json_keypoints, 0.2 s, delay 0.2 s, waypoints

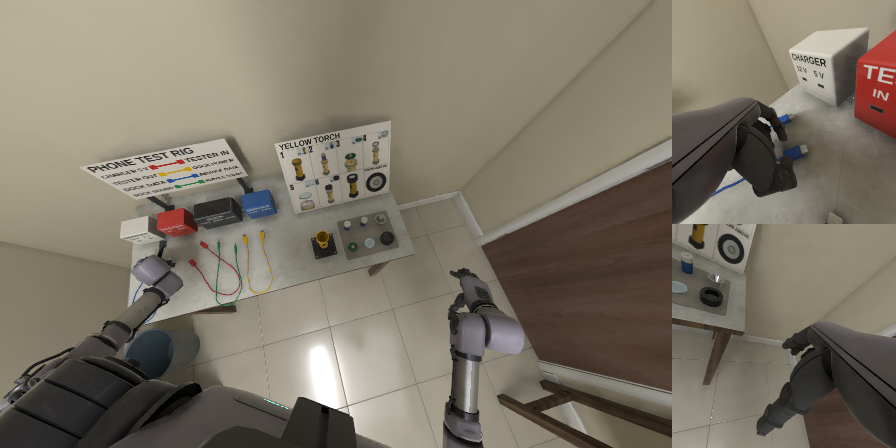R 383 -325 132, 0 0 -100, 100 0 0, 96, tips 15 -12 123, 26 105 124, 5 106 125, -16 106 122, -40 102 103. L 180 694 18, 18 6 -98, 30 -95 -1, 11, tips 16 -28 108, 22 -64 110, 5 -44 75, -11 -40 67, -27 -37 60. Base. Head 17 69. Camera 214 17 876, 35 11 -93, 30 -96 0
{"right": {"points": [383.0, -325.5, 252.2, 324.9, -325.4, 132.3, 440.9, -325.4, 132.2], "thumb": [15.0, -12.0, 123.1], "index": [25.9, 105.4, 124.4], "middle": [5.0, 106.2, 125.3], "ring": [-16.1, 106.2, 121.7], "little": [-39.7, 102.0, 103.2]}, "left": {"points": [158.2, 686.2, 135.5, 184.8, 679.0, 17.6, 175.3, 708.7, 17.8], "thumb": [15.6, -27.9, 107.9], "index": [22.5, -64.4, 109.8], "middle": [5.0, -43.9, 74.7], "ring": [-11.3, -40.1, 66.5], "little": [-27.0, -37.4, 59.8]}, "base": [0.0, 0.0, 0.000], "head": [0.300, 1.198]}

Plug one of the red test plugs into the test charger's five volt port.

{"right": {"points": [382.8, -325.9, 252.2, 324.8, -325.1, 132.2, 440.8, -325.7, 132.2], "thumb": [15.0, -11.9, 123.1]}, "left": {"points": [157.4, 686.1, 122.7, 184.2, 680.3, 4.9, 173.6, 709.2, 5.0], "thumb": [15.5, -27.9, 107.9], "index": [22.5, -64.4, 108.8], "middle": [5.0, -43.9, 74.5], "ring": [-11.2, -40.0, 66.5], "little": [-26.7, -37.5, 59.6]}, "base": [0.1, -0.5, -0.001], "head": [0.287, 1.186]}
